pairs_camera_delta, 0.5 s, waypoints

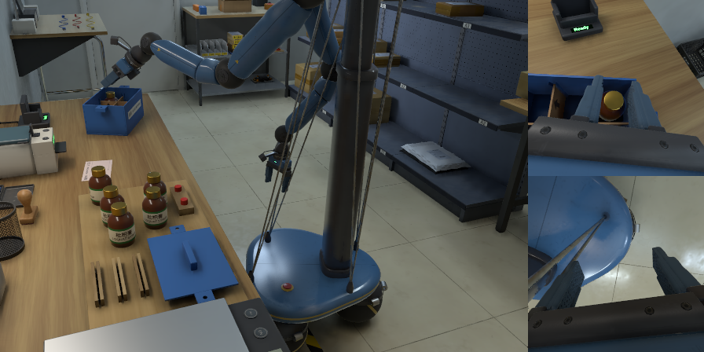R 53 34 2019, -12 90 42, -65 -39 65, 94. L -550 -334 1699, -78 49 40, 17 -44 88, 36. Base. Camera 1465, 2 -89 -45

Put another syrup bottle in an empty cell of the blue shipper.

R: position x=+0 y=+0 z=+0 | L: position x=+28 y=+14 z=-105 rotation rx=+0.3 ry=-8.9 rz=-5.1 grip=+14 | base forward=+0 left=+0 turn_left=+0.0
